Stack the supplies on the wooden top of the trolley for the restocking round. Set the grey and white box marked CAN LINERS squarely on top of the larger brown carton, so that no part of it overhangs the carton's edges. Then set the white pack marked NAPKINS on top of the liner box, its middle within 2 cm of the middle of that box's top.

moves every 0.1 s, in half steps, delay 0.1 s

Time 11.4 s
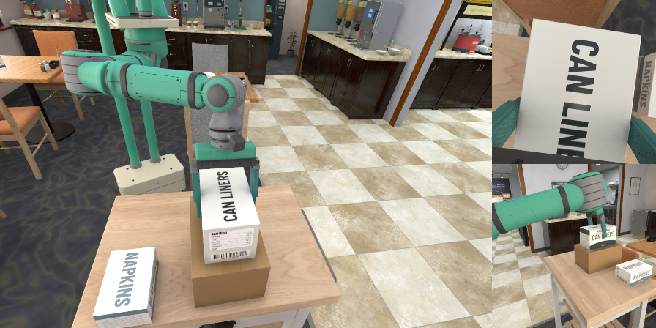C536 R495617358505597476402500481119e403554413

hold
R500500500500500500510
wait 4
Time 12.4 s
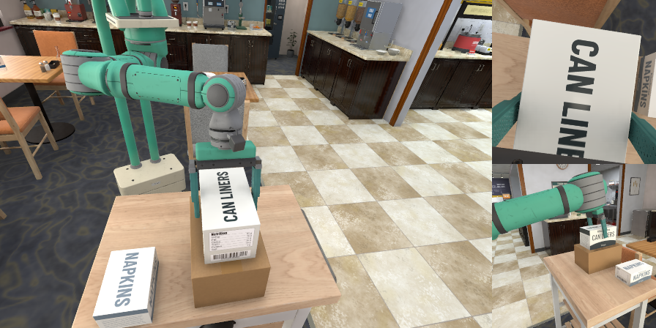C536 R495616358505597476402500481128e403554413

R500436500
R498418501
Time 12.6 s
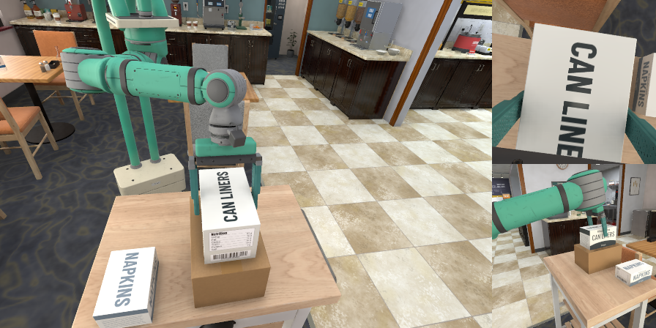C536 R495611358505597476402500481128e404550414

R496420499
R485434492503500501500
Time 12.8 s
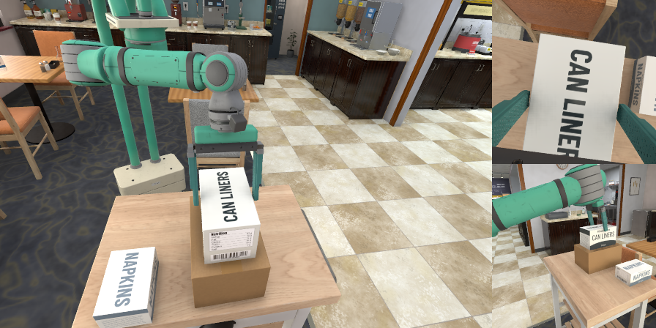C536 R495602358505597476402500481128e405546415

R457452478504500501500
R428468466504500501500
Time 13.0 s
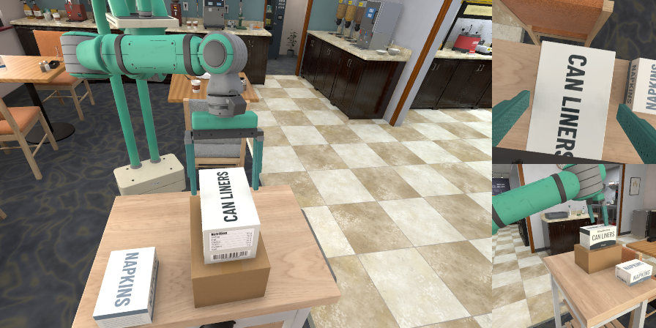C536 R493595356504597477402500481128e403543416

R408484456504500501500
R403498454507500502500
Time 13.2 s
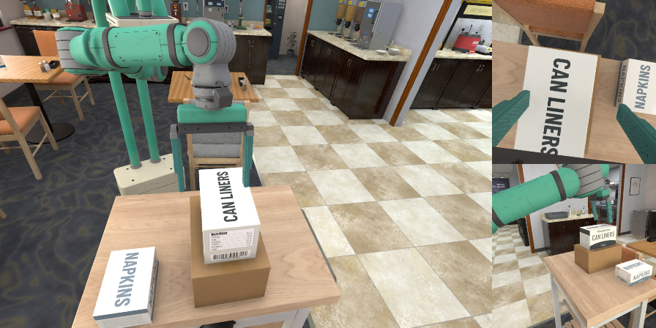C536 R484592352504598479402500481128e398543416

R399510453507502502500
R401520454505502503500
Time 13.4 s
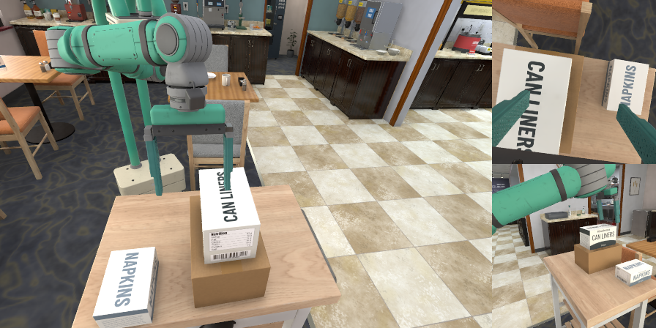C536 R473593347504598482402500481128e393544416

R404534455504500501500
R411550457504500501500
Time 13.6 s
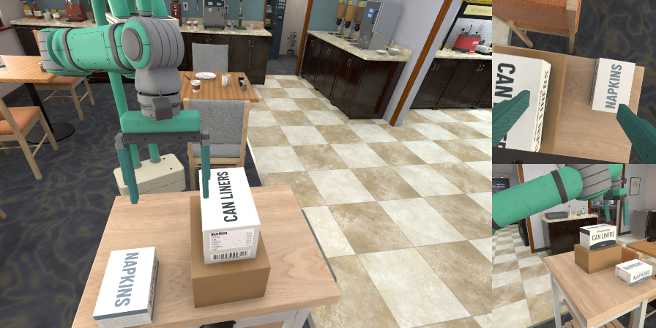C536 R462595342503599483402500481128e387546417

R421566463505502503500
R433578467
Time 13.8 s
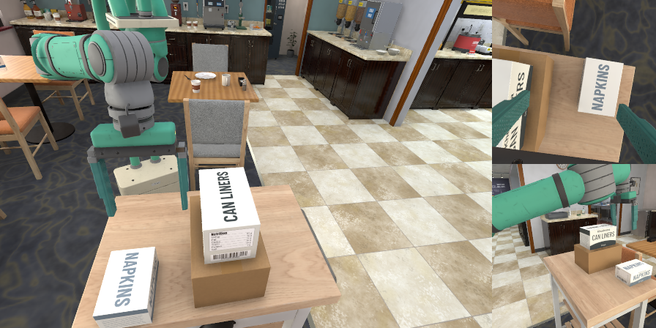C536 R455600339503599485402501481128e385548416

R443592474503500501500
R455600479
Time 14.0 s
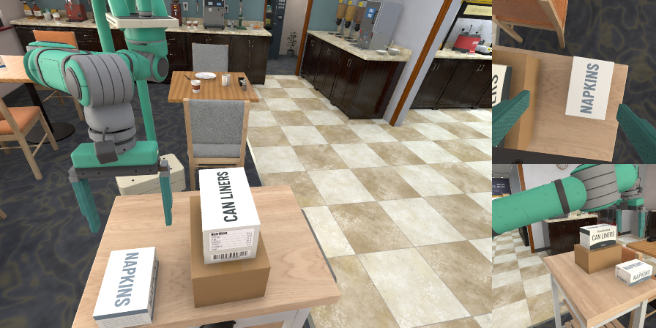C536 R445610334502599486402500482128e380556416

R470606485503500501500
R478604490
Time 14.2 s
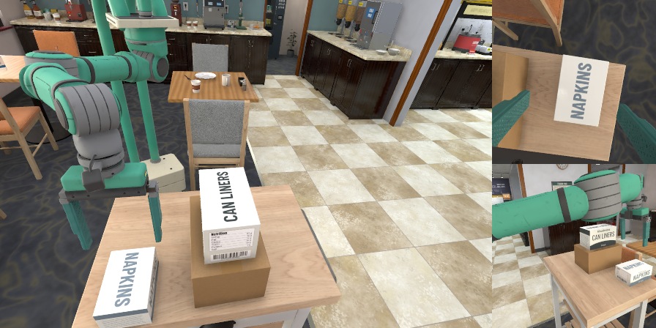C536 R441622332502599487402500482128e378562415

R487600494
R492586496
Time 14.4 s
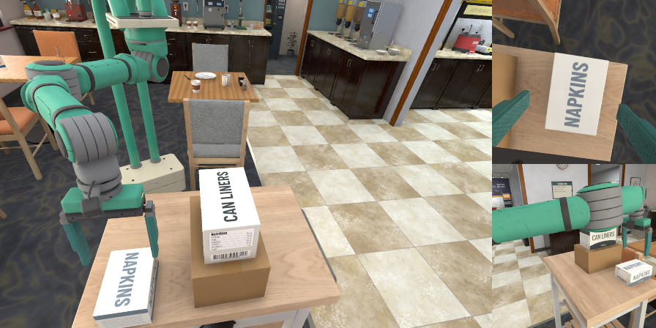C536 R439633331502599488402500482128e377568415

R497562499
R498536501
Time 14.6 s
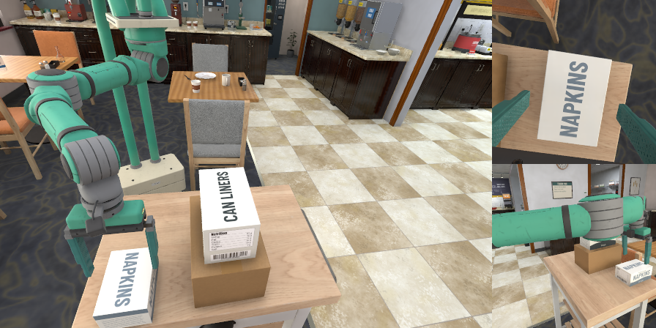C536 R439642331502599488402500482128e376572415

R500516500
hold
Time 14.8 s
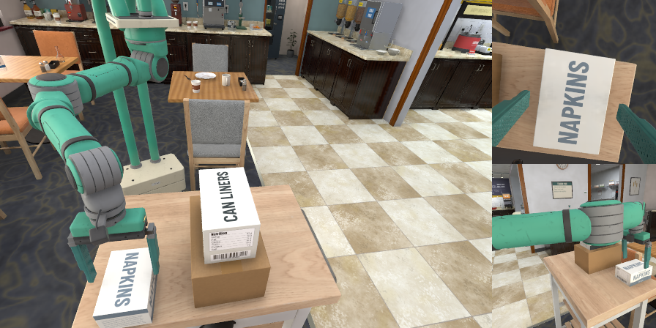C536 R438645331502599488402500482128e376573415

hold
hold
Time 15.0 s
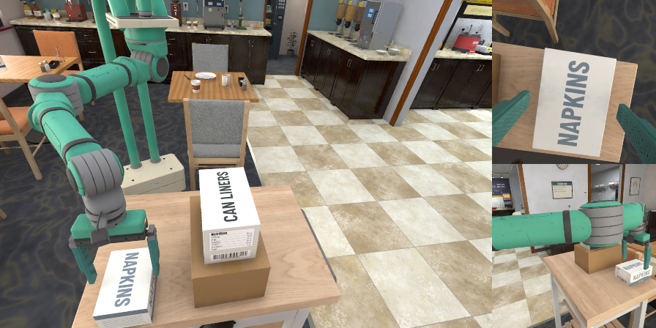C536 R439645331502599488402500482128e376573415

hold
R500508500
R500520500
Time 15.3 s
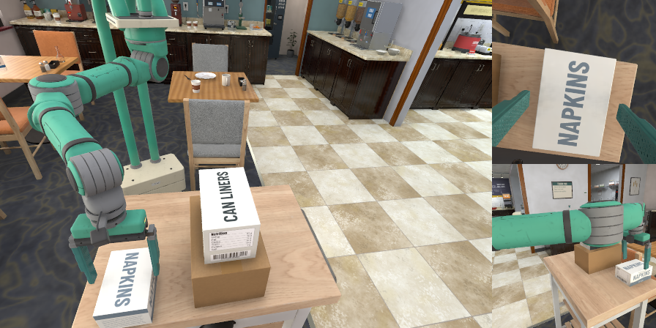C536 R439646331502599488402500482128e376573415

R500534500
R500542500
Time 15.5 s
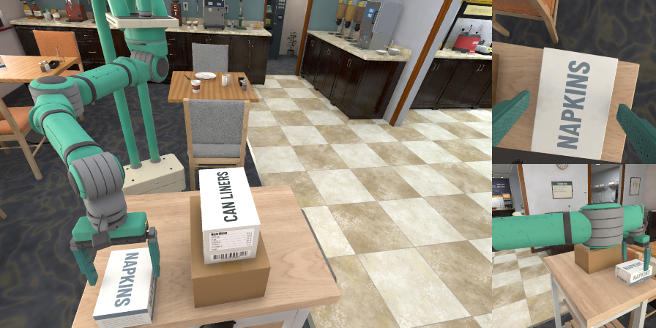C536 R438649331502599488402500482128e376575414

R500548500
R500544500
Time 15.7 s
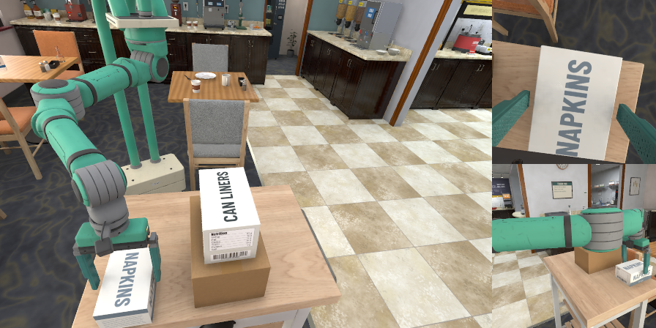C536 R438654331502599488402500482128e376578414

R501534502
R501524502
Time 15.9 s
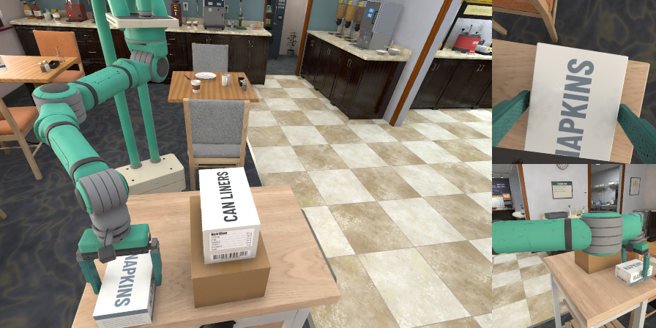C536 R438658331502599488402500482128e376580414

R500512500
hold
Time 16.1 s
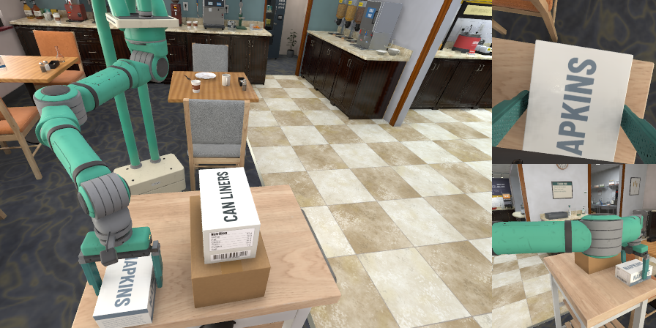C536 R439660331502599488402500482128e376580414

hold
R500500500500500500477
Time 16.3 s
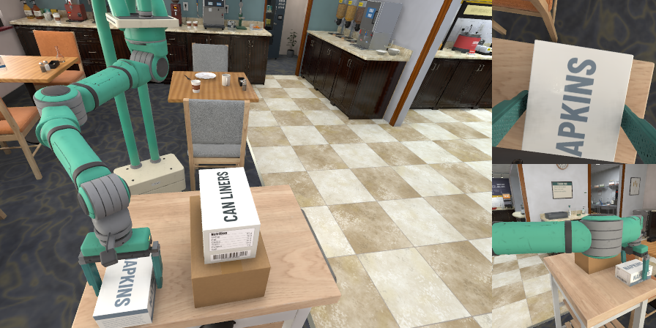C536 R438660331502599488402500482128e376581414

hold
hold
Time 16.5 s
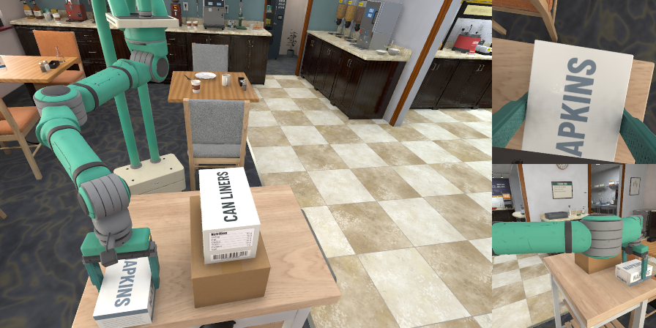C536 R438660331502599488402500482109e376581414

hold
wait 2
R500486500
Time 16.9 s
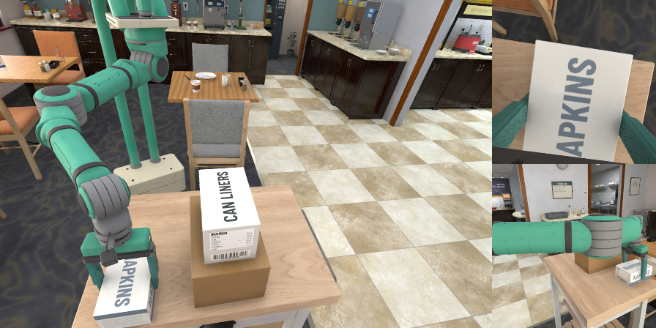C536 R438660331502599488402500482108e376581414

R500468500
R500442500
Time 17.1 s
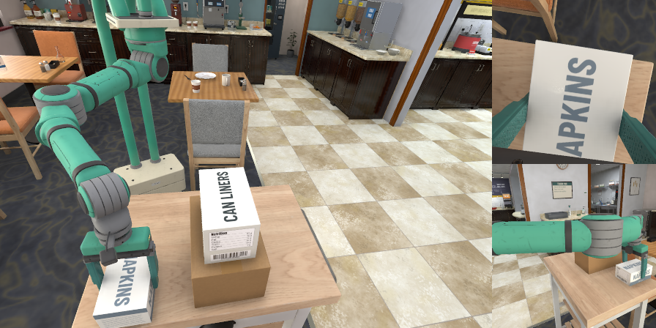C536 R438658331502599488402500482108e376580414

R502420499
R504404501e503458501
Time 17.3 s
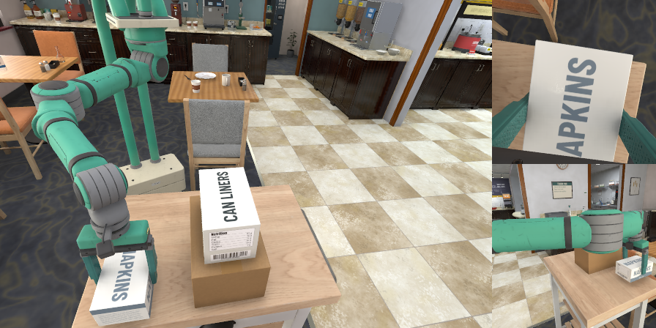C536 R439649331502599488402500482108e376574415

R508396504
R510394505
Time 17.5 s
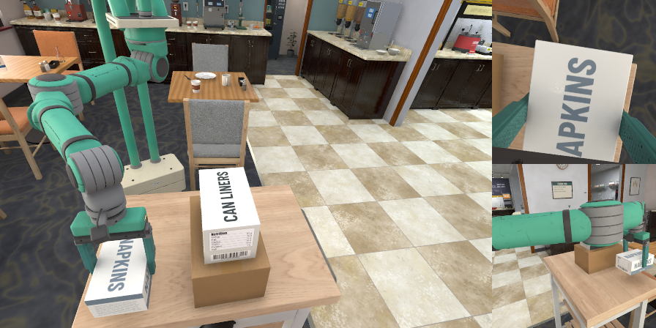C536 R439638331502599488402500482108e376570415

R515394508
R520398508
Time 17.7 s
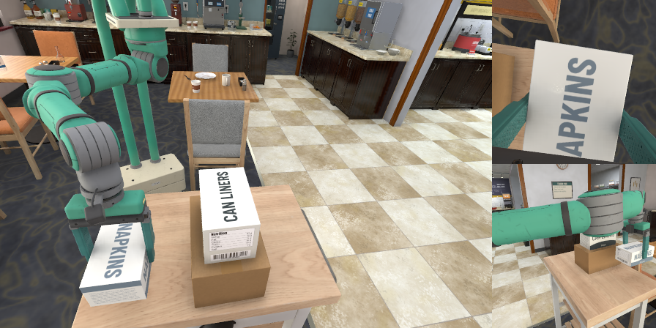C536 R441627332502599488402500482108e377563415

R527398512
R535400516
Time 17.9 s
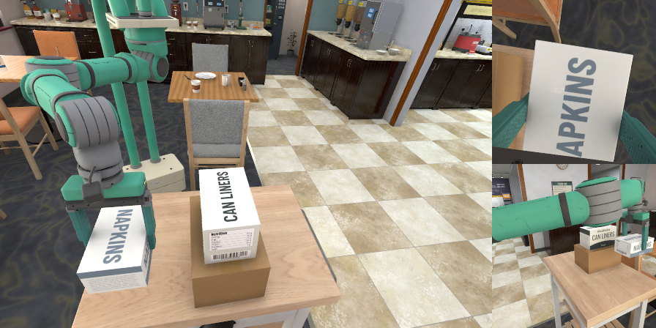C536 R443616333502599488402500482108e380558415

R542404520
R550412524
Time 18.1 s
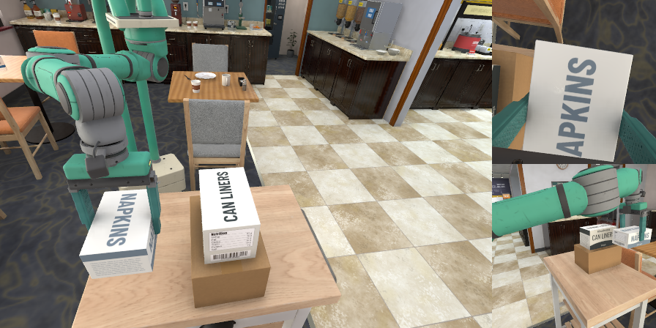C536 R446608335502599488402500482108e382555416

R560420529
R569430532
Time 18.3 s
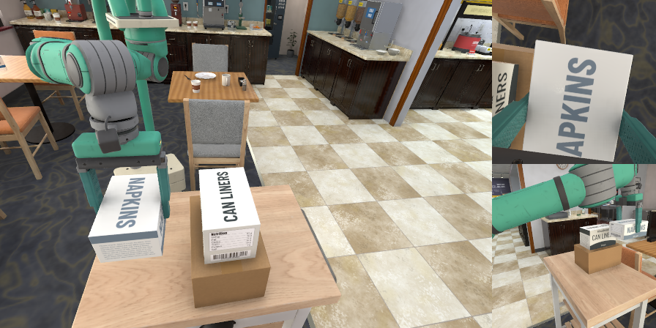C536 R454597339502599488402500482108e388547416

R579442537
R585458542
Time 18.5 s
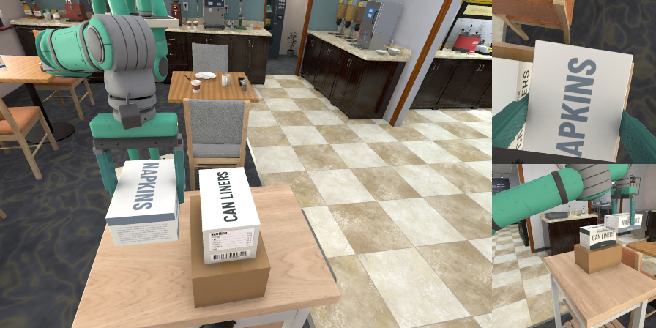C536 R462590343502599488402500482108e394543417

R590472544
R593486546
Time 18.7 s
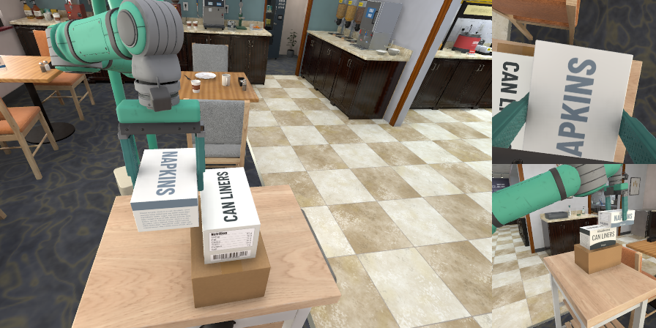C536 R472587347502599488402500482108e400541417

R594494545
R587500541
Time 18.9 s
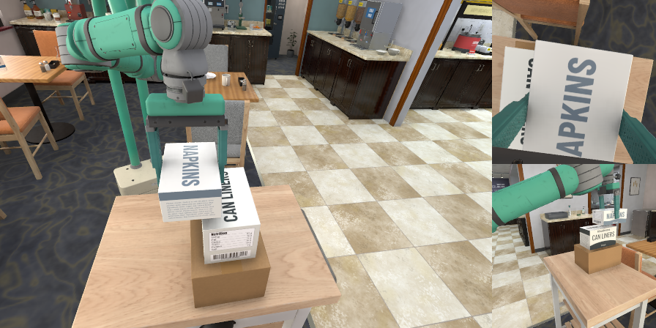C536 R482587352502599488402499482108e406541417

R575504537
R553506527
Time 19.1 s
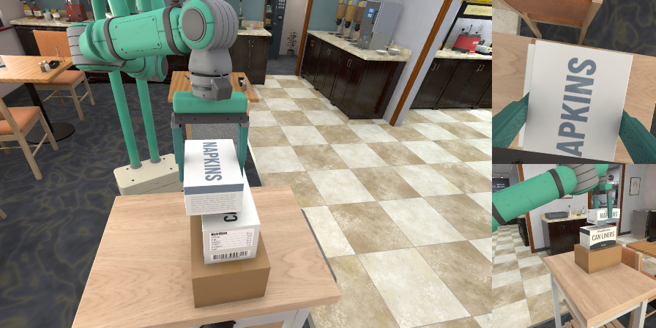C536 R491587357502599488402499482108e411541417

R533508517
R514504506
